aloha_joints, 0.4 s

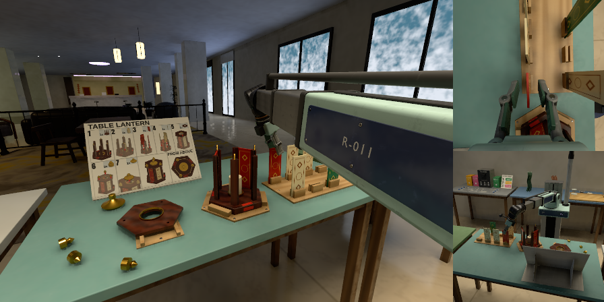R joints 17 95 134 134 -24 -87 72, 742 -313 150, 0 -42 -91, -100 0 0, 36. Torso joints 663. Camera 102 209 365, 87 -42 -26, -43 -90 -2
[0.305, 1.659, 0.134, 0.134, -0.413, -1.522, 1.254, 0.38, 0.663]

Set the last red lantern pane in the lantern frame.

[0.307, 1.649, 0.134, 0.134, -0.412, -1.512, 1.256, 0.37, 0.663]
